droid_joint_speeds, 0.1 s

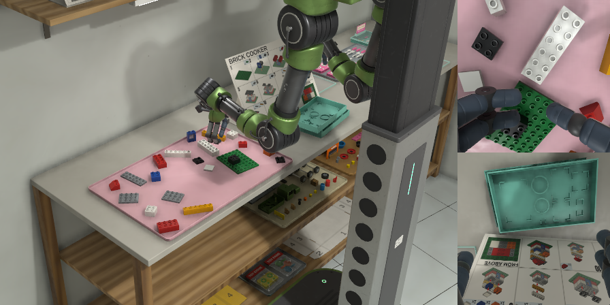R joints 16 6 115 -38 -102 -126, 464 -400 997, 0 0 -100, -9 100 0, 126, tips 0 -75 146, 12 74 147, -12 74 147. L joints -9 7 89 36 -79 115, 526 84 852, -1 0 -100, 30 -95 0, 23, tips 0 20 129, 12 -20 130, -12 -20 131. Torso joints 701. Base. Camera -833 1528 2034, 57 -63 -53, -74 -68 1

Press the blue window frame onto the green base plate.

[0.00, 0.00, 0.00, 0.00, 0.00, 0.00, 0.00, 0.000, 0.000, 0.000, 0.000, 0.000, 0.000, 0.000, 0.000, 0.000, -0.07, 0.35, -0.47, -0.55, 0.74, 1.16, 0.81, 0.000, 0.000, 0.000, 0.000, 0.000, 0.000, 0.000, 0.000, 0.000, 0.000, 0.000, 0.000, 0.00]
